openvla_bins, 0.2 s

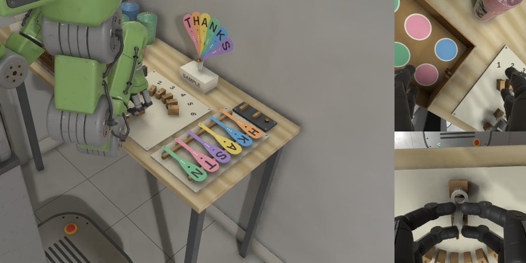R -198 -70 1300, -9 72 69, -71 -53 46, 5, tips 18 -12 130, 18 9 129, -18 9 129, -18 -10 129. L -319 -280 1368, 12 59 80, 99 -1 -15, 126, tips 18 74 147, 18 -74 147, -18 -74 147, -18 74 147. Base. Camera 1671, 9 -73 -68

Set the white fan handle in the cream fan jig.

130 126 127 125 126 130 49 128 126 128 128 131 128 128 131 128 128 126 128 128 128 128 128 128 128 255 128 128 128 128 128 128 128 128 128 128 128 128 128 128 128
